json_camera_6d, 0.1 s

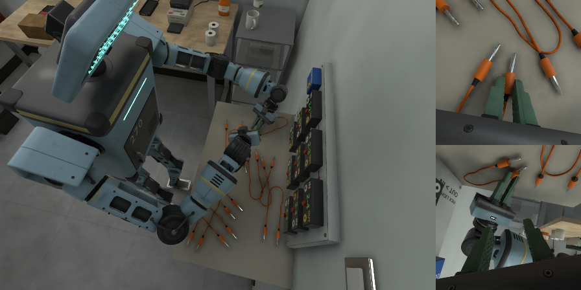R 133 -63 875, 33 -41 85, -91 10 40, 42. L 184 -83 1045, -43 70 57, -64 -68 35, 12. Base. Camera 896, 0 -47 -88
{"right": {"position": [0.133, -0.063, 0.875], "rotation": [0.246, 0.907, 0.341, -0.912, 0.098, 0.399], "gripper": 0.042}, "left": {"position": [0.184, -0.083, 1.045], "rotation": [-0.637, 0.217, -0.740, -0.643, -0.679, 0.355], "gripper": 0.012}, "base": [0.000, 0.000, 0.000]}

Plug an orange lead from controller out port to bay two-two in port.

{"right": {"position": [0.133, -0.064, 0.874], "rotation": [0.247, 0.907, 0.341, -0.911, 0.098, 0.399], "gripper": 0.042}, "left": {"position": [0.183, -0.102, 1.010], "rotation": [-0.595, 0.257, -0.761, -0.690, -0.649, 0.321], "gripper": 0.000}, "base": [0.000, 0.000, 0.000]}
